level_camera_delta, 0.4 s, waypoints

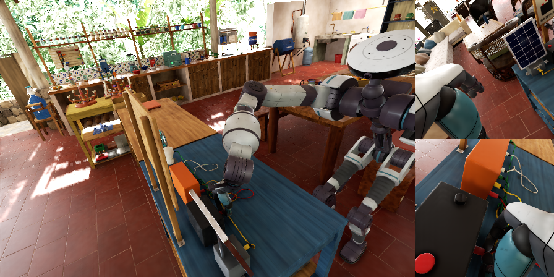R -10 643 538, 0 96 -28, -37 26 89, 0, tips 22 45 133, 27 68 136, 9 54 85. L 420 294 275, 0 100 0, 88 0 48, 119, tips 21 14 152, 30 -130 154, 6 -130 154. Base. Camera 676, -5 48 87, 99 11 0

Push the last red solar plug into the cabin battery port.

R503494502500500500519t502487501i498518500m500500507 L499501499500500500500 B500500500
